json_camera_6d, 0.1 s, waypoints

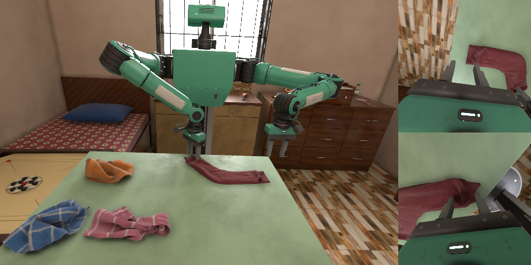R -27 104 1026, -4 91 41, -65 -33 69, 51. L 309 85 875, -5 92 40, -99 -1 -10, 45. Base. Camera 1320, 4 -91 -40
{"right": {"position": [-0.027, 0.104, 1.026], "rotation": [-0.761, 0.236, -0.604, -0.648, -0.333, 0.685], "gripper": 0.051}, "left": {"position": [0.309, 0.085, 0.875], "rotation": [0.090, 0.400, -0.912, -0.995, -0.010, -0.103], "gripper": 0.045}, "base": [0.000, 0.000, 0.000]}

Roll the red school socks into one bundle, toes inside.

{"right": {"position": [-0.027, 0.115, 1.031], "rotation": [-0.759, 0.238, -0.606, -0.651, -0.325, 0.686], "gripper": 0.051}, "left": {"position": [0.309, 0.084, 0.875], "rotation": [0.099, 0.394, -0.914, -0.994, -0.003, -0.109], "gripper": 0.045}, "base": [0.000, -0.001, 0.000]}
